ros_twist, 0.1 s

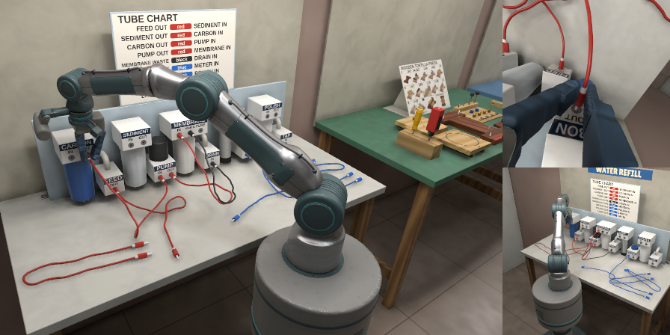R 515 553 208, 13 3 -99, -23 97 0, 12. Base. Camera -648 506 796, 80 -35 -49, -37 -93 6

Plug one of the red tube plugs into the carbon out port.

twist: {linear: {x: 0.035, y: 0.009, z: 0.002}, angular: {x: 0.00, y: 0.00, z: 0.00}}
gripper: {position: 0.002}
cmd_vel: {linear: {x: 0.000, y: 0.000}, angular: {z: 0.00}}
